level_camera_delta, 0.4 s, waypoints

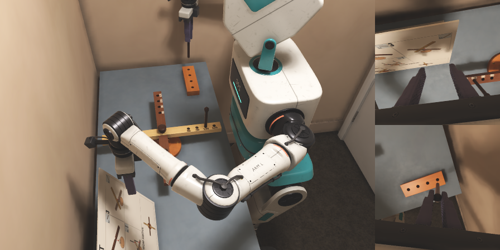R 3 924 1362, 0 100 0, 33 0 94, 17. L -175 903 568, 0 100 0, -14 0 99, 56. Base. Camera 1143, 0 75 66, 100 0 0

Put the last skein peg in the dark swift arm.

R438490361500500500491 L500500500 B500500500
